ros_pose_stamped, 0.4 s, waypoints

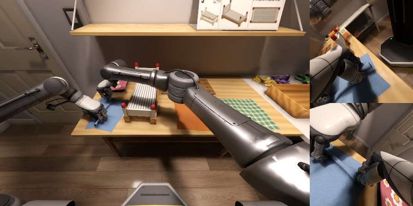R 626 303 822, 1 1 -100, 1 100 1, 0, tips 18 46 133, 26 56 136, 7 54 135, -11 55 131. L 473 312 805, 0 0 -100, 13 99 0, 0, tips 18 -46 132, 25 -60 135, 6 -59 134, -11 -57 131. Base. Head 0 45. Camera 137 3 1276, 70 0 -71, 0 -100 0
right_pose: {position: {x: 0.6263, y: 0.3025, z: 0.8216}, orientation: {x: 0.007, y: 1.000, z: 0.004, w: 0.006}}
right_gripper: {position: 0.0000}
right_thumb: {thumb_x: 0.0180, thumb_y: 0.0464, thumb_z: 0.1326}
right_index: {index_x: 0.0259, index_y: 0.0564, index_z: 0.1358}
right_middle: {middle_x: 0.0066, middle_y: 0.0536, middle_z: 0.1346}
right_ring: {ring_x: -0.0113, ring_y: 0.0550, ring_z: 0.1314}
left_pose: {position: {x: 0.4726, y: 0.3119, z: 0.8055}, orientation: {x: -0.067, y: -0.998, z: -0.002, w: 0.000}}
left_gripper: {position: 0.0000}
left_thumb: {thumb_x: 0.0179, thumb_y: -0.0459, thumb_z: 0.1322}
left_index: {index_x: 0.0248, index_y: -0.0603, index_z: 0.1348}
left_middle: {middle_x: 0.0062, middle_y: -0.0591, middle_z: 0.1345}
left_ring: {ring_x: -0.0109, ring_y: -0.0571, ring_z: 0.1313}
base: {forward: 0.0000, left: 0.0000, turn_left: 0.000}
head: {pan: 0.001, tilt: 0.786}

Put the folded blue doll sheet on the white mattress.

right_pose: {position: {x: 0.6262, y: 0.3025, z: 0.8215}, orientation: {x: 0.008, y: 1.000, z: 0.004, w: 0.006}}
right_thumb: {thumb_x: 0.0181, thumb_y: 0.0487, thumb_z: 0.1325}
right_index: {index_x: 0.0253, index_y: 0.0534, index_z: 0.1351}
right_middle: {middle_x: 0.0060, middle_y: 0.0544, middle_z: 0.1350}
left_pose: {position: {x: 0.4723, y: 0.3117, z: 0.8201}, orientation: {x: -0.067, y: -0.998, z: -0.002, w: 0.001}}
left_thumb: {thumb_x: 0.0179, thumb_y: -0.0527, thumb_z: 0.1292}
left_index: {index_x: 0.0236, index_y: -0.0542, index_z: 0.1326}
left_middle: {middle_x: 0.0062, middle_y: -0.0563, middle_z: 0.1334}
left_ring: {ring_x: -0.0109, ring_y: -0.0561, ring_z: 0.1312}
base: {forward: 0.0000, left: -0.0001, turn_left: 0.000}
